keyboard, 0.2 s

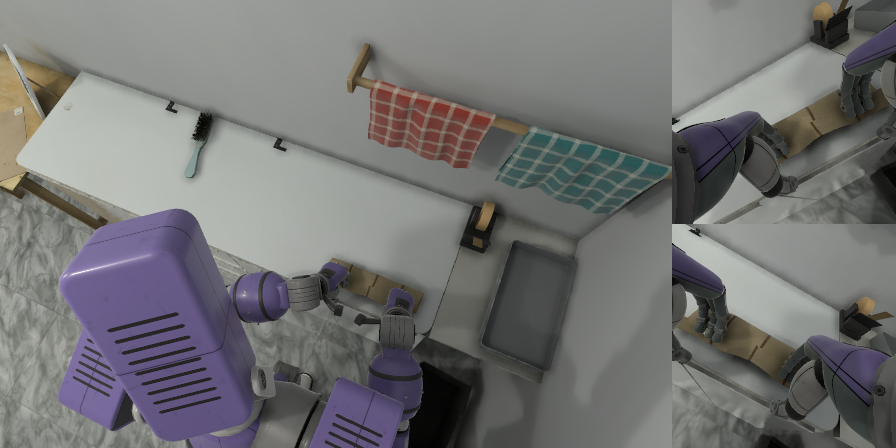R 41 1140 192, -19 98 -10, 40 18 90, 34, tips 15 23 124, 21 72 126, 4 73 126, -12 71 122. L -85 1140 247, 5 98 -21, -40 -17 -90, 34, tips 15 -22 124, 21 -71 126, 4 -72 125, -13 -71 122. Base. Camera 1965, -8 93 36, 100 8 0

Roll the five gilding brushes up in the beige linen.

R> s3 L> a1 f1 s3
